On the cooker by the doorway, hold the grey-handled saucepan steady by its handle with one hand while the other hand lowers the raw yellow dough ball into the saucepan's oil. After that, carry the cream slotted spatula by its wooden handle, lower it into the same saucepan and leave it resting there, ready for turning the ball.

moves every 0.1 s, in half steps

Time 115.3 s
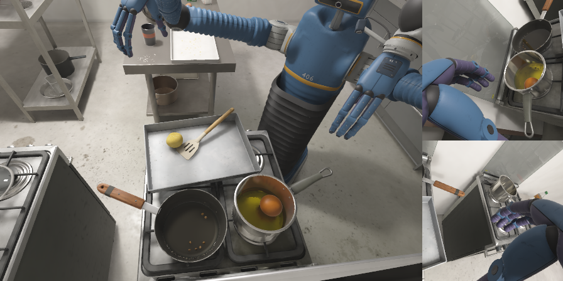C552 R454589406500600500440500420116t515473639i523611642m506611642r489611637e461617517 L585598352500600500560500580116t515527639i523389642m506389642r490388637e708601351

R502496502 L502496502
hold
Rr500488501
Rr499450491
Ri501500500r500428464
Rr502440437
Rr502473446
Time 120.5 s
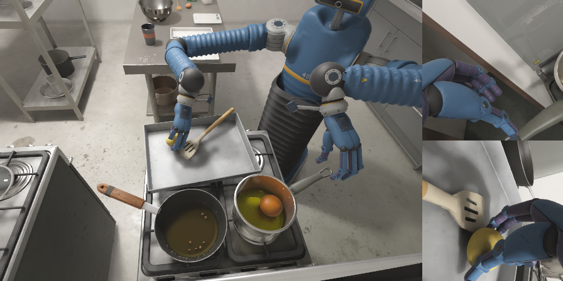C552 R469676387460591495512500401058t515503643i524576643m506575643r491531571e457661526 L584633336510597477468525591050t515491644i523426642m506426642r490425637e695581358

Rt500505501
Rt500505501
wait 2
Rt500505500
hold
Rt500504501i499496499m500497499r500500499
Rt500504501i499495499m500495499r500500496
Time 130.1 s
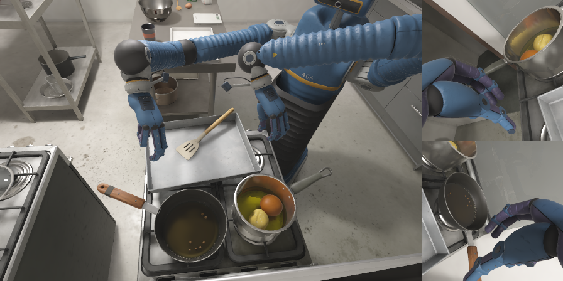C552 R456633347481595476558491419069t515499643i524583642m506583642r491532570e471639483 L545642374515598490446516583034t515483644i523434642m506434642r489434637e642557384

R401492541501520496500 L428518568506486501500e403528527
R403488539503518496500 L430522568506486501500e405532527
R403488541503520496500 L432526569506486501500e405536527
R405488541501520496500 L432532569506486501500e405540529
R403490541501520496500 L433536567506486501500e408550526
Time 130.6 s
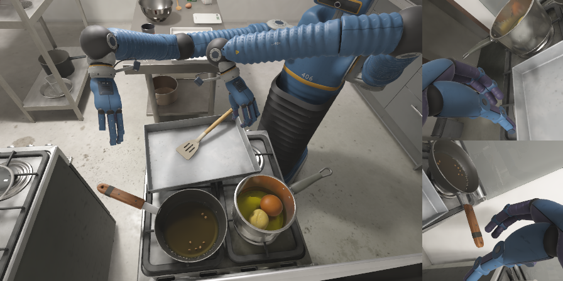C552 R429631358481596481542490410069t515499643i524583642m506583642r491532570e468636489 L525649393515599497436512575034t515483644i523434642m506434642r489434637e619564393

R401490541501520496500 L433540565506488501500e410580502
R401490541503518496500 L435542563504488501500e412598490
R403490539503518496500 L436544561506488501500e413584510
R429488532500516498500 L450532550504490501500
R468492520 L478514529
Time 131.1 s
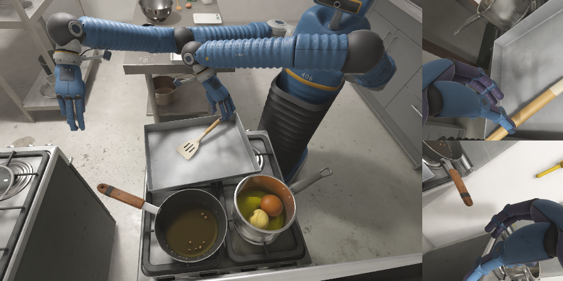C552 R403630368483597485526489404069t515499643i524583642m506583642r491532570e469628489 L508660409516599503428509568034t515483644i523434642m506434642r489434637e599580396

hold
R506494499 L506494499502500502500
L505496497
hold
R502496502
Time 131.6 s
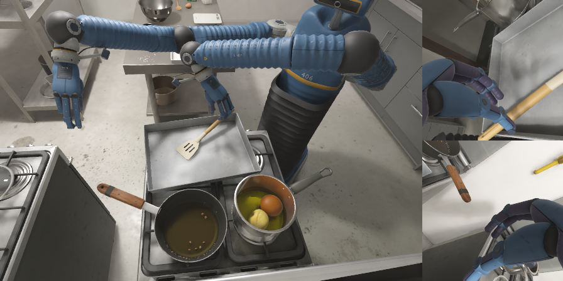C552 R402630369483597485525489404069t515499643i524583642m506583642r491532570e469628489 L507661410515599504427508568034t515483644i523434642m506434642r489434637e599581396

hold
L506496499
L507496497
hold
hold
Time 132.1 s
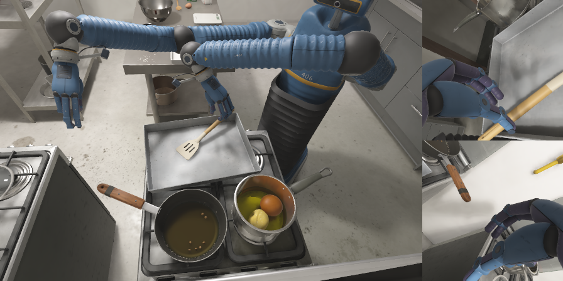C552 R402630369483597485525489404069t515499643i524583642m506583642r491532570e469628489 L508661410515599504427508568034t515483644i523434642m506434642r489434637e599581396

hold
L504530501e479538490
L504562501t500498500i500501500m500502500r500502500e476562477
R504498499 L504566501500500498500t500495500i500504500m500505500r500505500e476568477
L504546501t500492500i500508501m500508500r500508500e481554484
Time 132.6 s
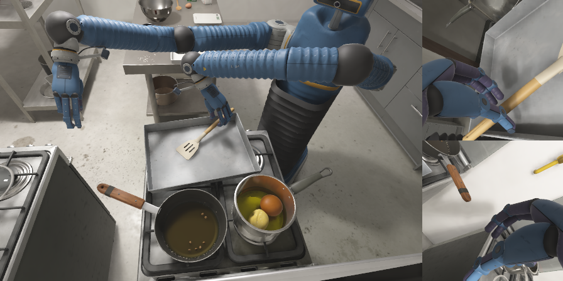C552 R402630369483597485525489404069t515499643i524583642m506583642r491532570e469628489 L508671410516599504427509568030t515481644i523435642m506436642r489436637e597589392

L504522503t500490500i500510501m500510500r500510500e485534493
L504504503t500490499i500511500m500499500r501500500
Lt500496500i500501498m500500499r500502499
Lt501489500i499502497m500502498r500504498
Lt501483500i498507496m500506498r500505498
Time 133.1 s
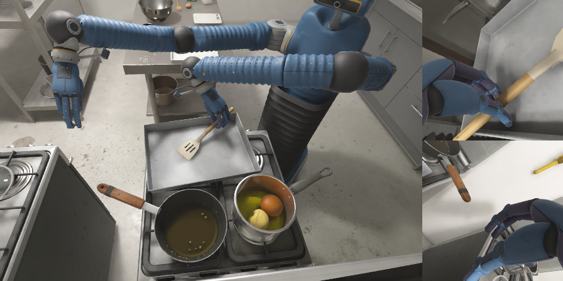C552 R402630369483597485525489404069t515499643i524583642m506583642r491532570e469628489 L508674410516599504427509568015t515473644i523443642m506442641r489441638e596592390

L504478499t501483499i498509496e494492511
R506494501 L505448497t500483498i499512496m500507498r501504499e502468521
L513426482498506500500i499513495e512452521
L528428456499516494500e526450511
L539436432500524490500e535458496
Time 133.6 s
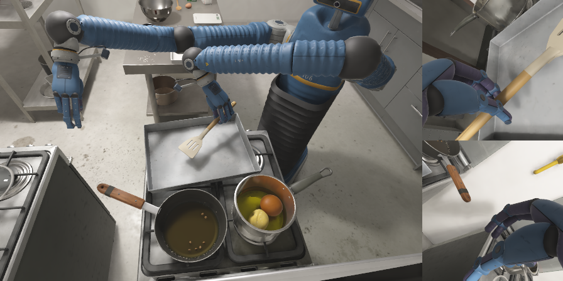C552 R402630369483597485525489404069t515499643i524583642m506583642r491532570e469628489 L511662405518598503431511572011t516470644i523443642m507444642r490441638e601581393

L546446419500528488500i498512496e539470485
L546448417500528488500e544460494
L548448417500528488500e542452506
L548444419500530488500e543460498
R503494505 L548446419498530487500e546476484
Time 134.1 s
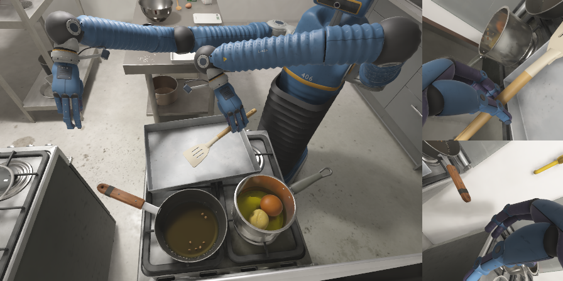C552 R402630369483597485525489404069t515499643i524583642m506583642r491532570e469628489 L523649383529596498454517587011t516470644i523443642m507444642r490441638e616568391

L548448417498530487500e547482478
L548452417500530488500e549486477
L548450417500528488500e551486479
L548448419500528488500e551488479
L548448419500530488500e553488479
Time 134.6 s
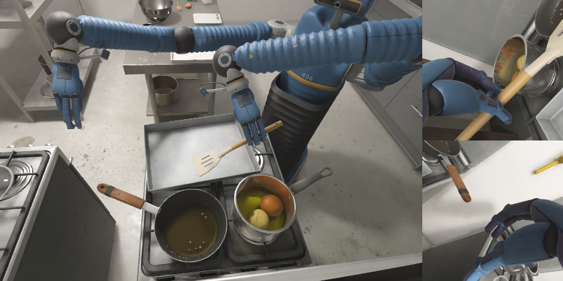C552 R402630369483597485525489404069t515499643i524583642m506583642r491532570e469628489 L535636360539591489481520596011t516470644i523443642m507444642r490441638e632562385

L548450419498530487500e555490480
L550454420498530487500e555494480
L550454418500530488500e559496478
L550456416500532488500e563510467
L550462418500534488500
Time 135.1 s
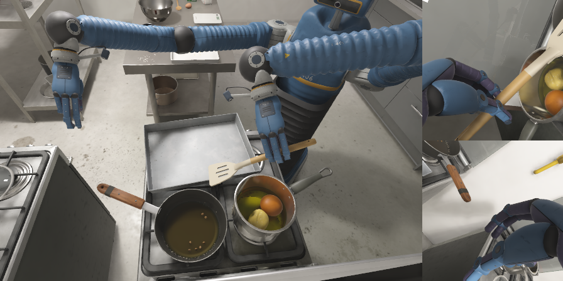C552 R402630369483597485525489404069t515499643i524583642m506583642r491532570e469628489 L547624338545586477511520597011t516470644i523443642m507444642r490441638e650559379

L550468418501534486500
L550468420499534486500
L549472424498534487500e559510476
L548476426500534488500e561524469
L546478427501534486500e560532464
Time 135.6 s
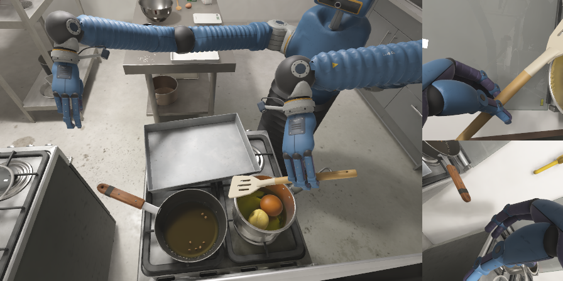C552 R402630369483597485525489404069t515499643i524583642m506583642r491532570e469628489 L559616316547580462543516589011t516470644i523443642m507444642r490441638e669562372

L546484425501534486500e557532468
L537484442500526490500t498484499i498511495m499506497r500504499e542522479
L522490471501514496500e518514489
Le497508493
hold
